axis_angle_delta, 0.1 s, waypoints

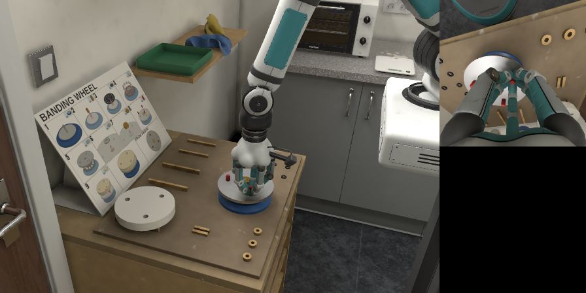R 440 143 930, 0 0 -100, 92 39 0, 6, tips 0 -11 146, 10 -3 147, 6 9 147, -7 9 146, -11 -3 146. Base. Camera 231 990 1562, 28 -81 -51, -94 -34 2

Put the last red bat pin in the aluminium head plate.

position: 0.0 0.0 -0.4; gripper: 0.3; thumb: 0.0 1.6 -1.0; index: -2.2 0.8 -1.6; middle: -1.4 -1.9 -1.6; ring: 1.2 -1.8 -1.4; little: 2.2 0.7 -1.6
base: 0.0 0.1 0.0
